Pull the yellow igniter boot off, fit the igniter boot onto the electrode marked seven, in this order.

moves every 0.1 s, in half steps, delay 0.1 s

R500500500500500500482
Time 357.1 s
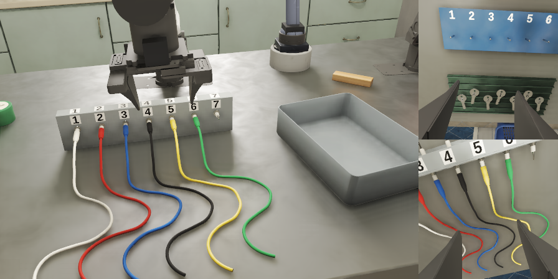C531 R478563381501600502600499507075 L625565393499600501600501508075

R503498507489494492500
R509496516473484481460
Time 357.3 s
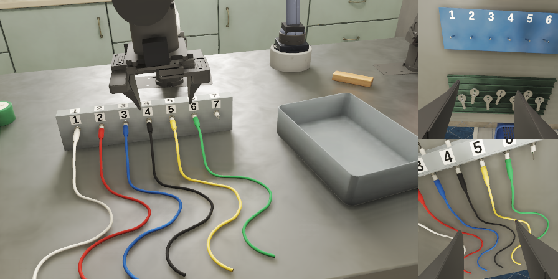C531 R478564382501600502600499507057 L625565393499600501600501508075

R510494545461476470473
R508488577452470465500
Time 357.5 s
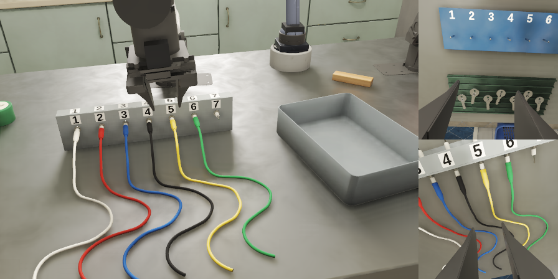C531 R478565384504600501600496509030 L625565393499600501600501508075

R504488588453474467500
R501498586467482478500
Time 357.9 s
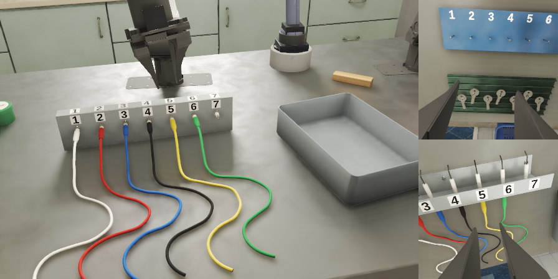C531 R477564400517597485597486519030 L625565393499600501600501508075

R503510505
hold
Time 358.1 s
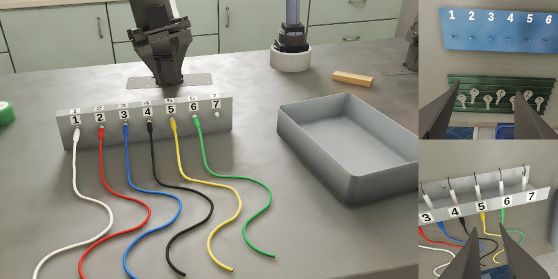C531 R478565403519597485597485521030 L625565393499600501600501508075

hold
R496516479496506499500
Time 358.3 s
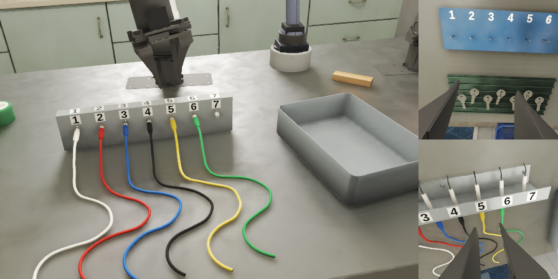C531 R478565402519597484596485521030 L625565393499600501600501508075

R488546453497518504500
R490578441499524506500
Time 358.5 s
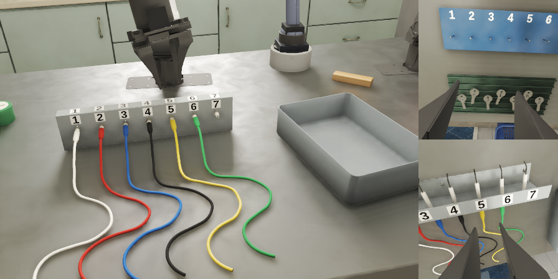C531 R478565401519597483597485521030 L625565393499600501600501508075

R500612445503526505500
R505616470505520505500
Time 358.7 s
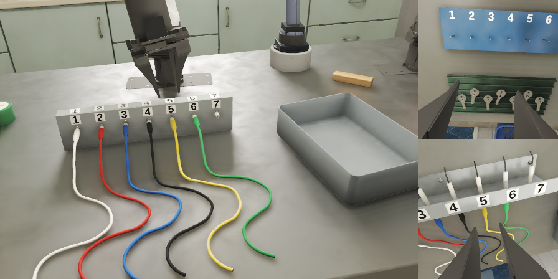C531 R477570397517597482597486517030 L625565393499600501600501508075

R509598497508512503500
R507566505506506503500
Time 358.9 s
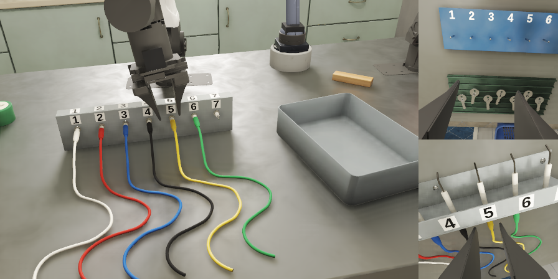C531 R478579396516598485598486512030 L625565393499600501600501508075

hold
hold
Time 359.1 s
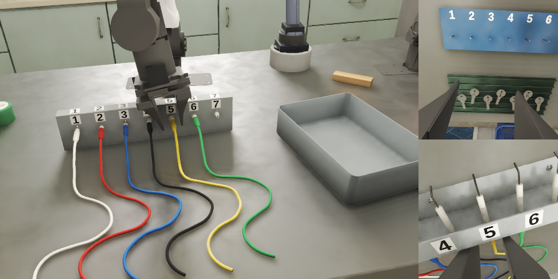C531 R478583398515598487598486511030 L625565393499600501600501508075

R501514496500502502470
hold
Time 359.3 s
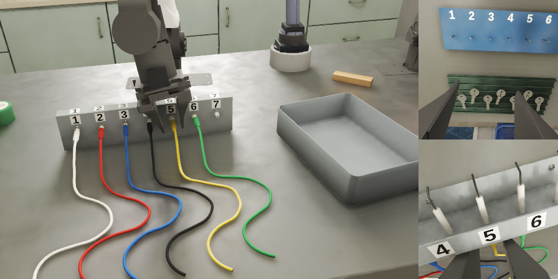C531 R478584397515598486598486511026 L625565393499600501600501508075

hold
hold
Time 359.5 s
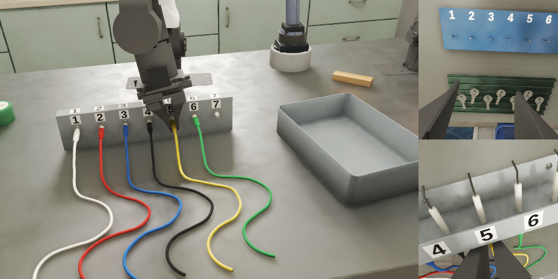C531 R479584397516598486598485511008 L625565393499600501600501508075

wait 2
R501494439478502500500
R508474377454502498500
R513452326430500495500
R517430282408500493500
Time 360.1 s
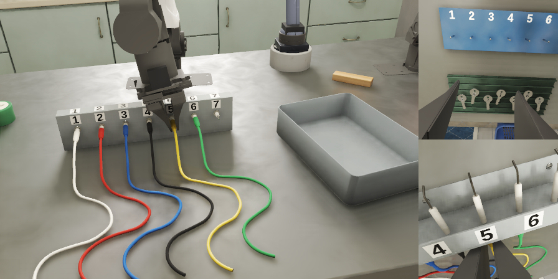C531 R479584396516598486598485511008 L625565393499600501600501508075

R521408250392500490500
R522400244388498492500
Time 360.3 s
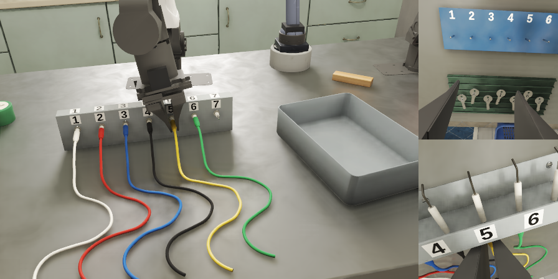C531 R479584396517597485598485511008 L625565393499600501600501508075

R512444354438500497500
R501522527516502503500
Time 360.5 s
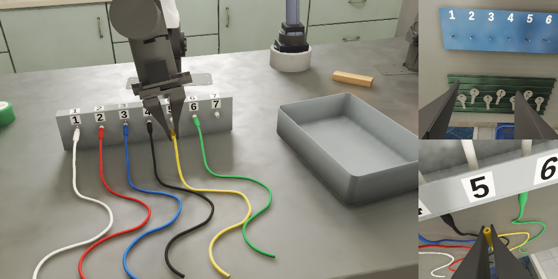C531 R481579378518590460598487515008 L625565393499600501600501508075

R498566613554502504500
R496570621
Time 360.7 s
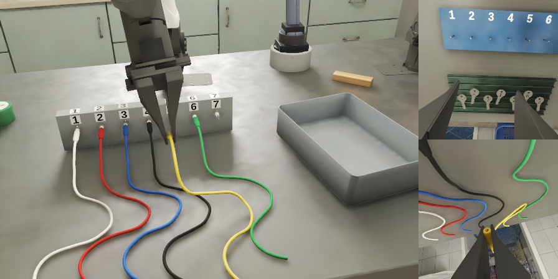C531 R481574369519584448598488517008 L625565393499600501600501508075

hold
hold
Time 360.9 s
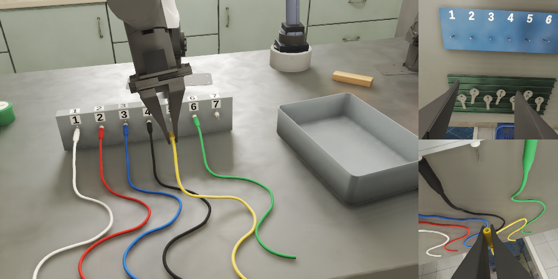C531 R481579378518590461598487515008 L625565393499600501600501508075

hold
hold
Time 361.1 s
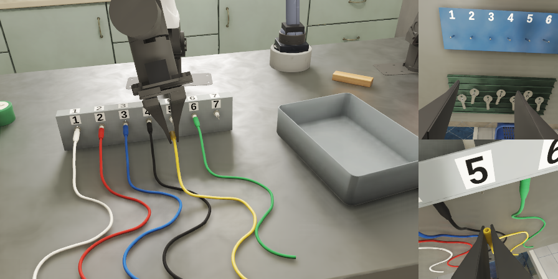C531 R480581382518593467598486514008 L625565393499600501600501508075

R507492520514506503500
R520472526520510504500
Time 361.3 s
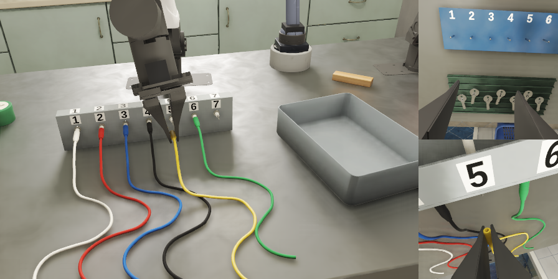C531 R480581383517593467598486514008 L625565393499600501600501508075

R552460530526510505500
R585456524528510505500
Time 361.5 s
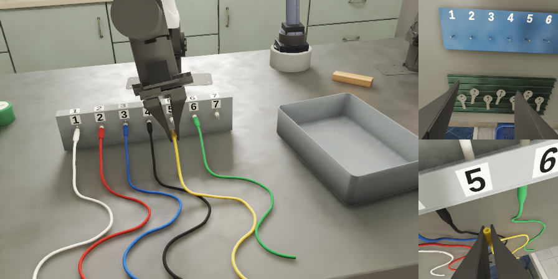C531 R481581384517594470598486512008 L625565393499600501600501508075

R603482515522508502500
R603516515520506502500
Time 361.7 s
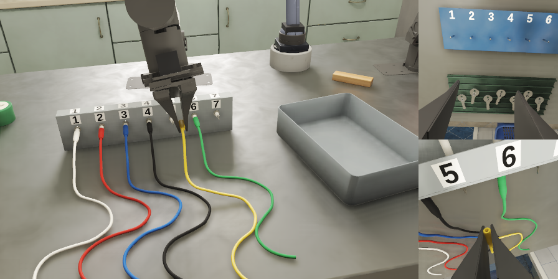C531 R488575384516595473598487512008 L625565393499600501600501508075

R574546528516506501500
R544560538514506503500
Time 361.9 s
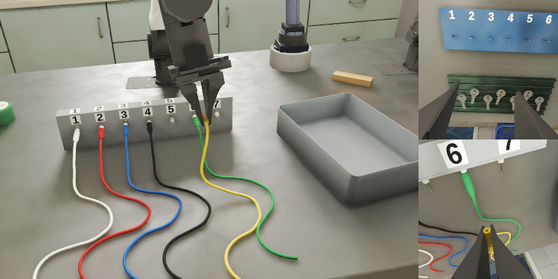C531 R497576386517596478598486512008 L625565393499600501600501508075

R519552542509504504500
R502540545
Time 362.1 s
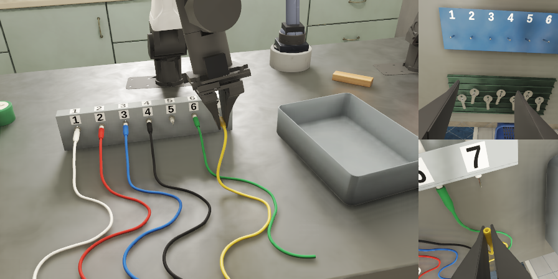C531 R500579387517597480598485512008 L625565393499600501600501508075

R496520534504504503500
R496504522498502502500
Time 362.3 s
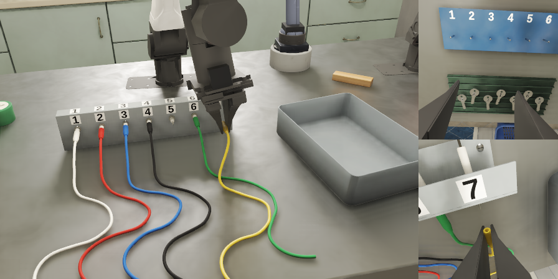C531 R500583392516598485598486511008 L625565393499600501600501508075

R498494512
R499490506
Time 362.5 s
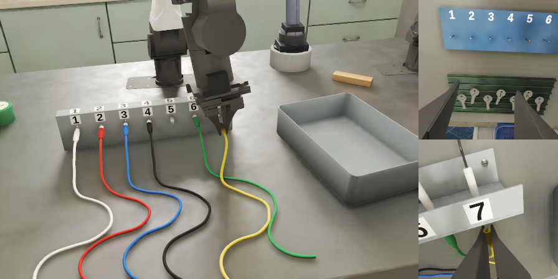C531 R499585395515598487599487510008 L625565393499600501600501508075

hold
R502496502
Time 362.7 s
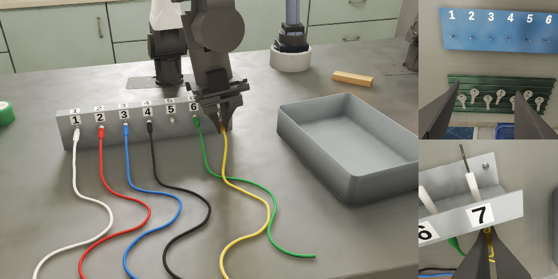C531 R499584395515598486599487511008 L625565393499600501600501508075

hold
R502496500
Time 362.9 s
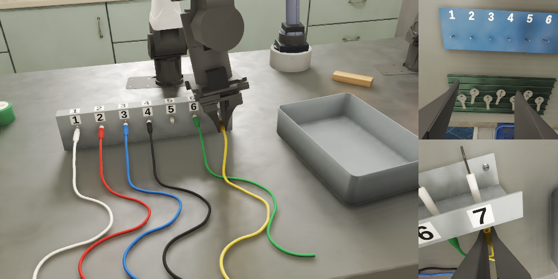C531 R499584395515598485599487511008 L625565393499600501600501508075

hold
R501494504
